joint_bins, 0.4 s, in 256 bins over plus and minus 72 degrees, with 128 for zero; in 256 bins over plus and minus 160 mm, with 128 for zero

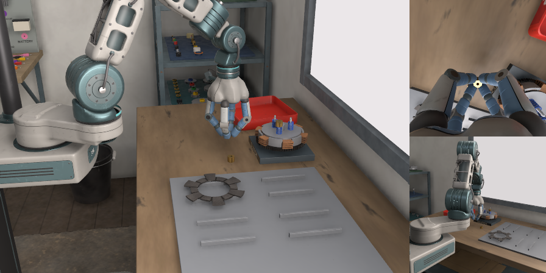R joints 26 -48 19 114 0 46 40, 539 55 68, 1 0 -100, 94 -33 1, 13, tips 0 -16 156, 16 0 156, 0 16 156, -16 0 156. Torso joints 534. Base. Camera 355 -1121 582, 9 91 -41, 99 -11 -2

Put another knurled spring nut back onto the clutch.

130 130 131 106 127 147 59 0 128 128 128 128 128 128 128 128 128 128 128 128 128 128 128 128
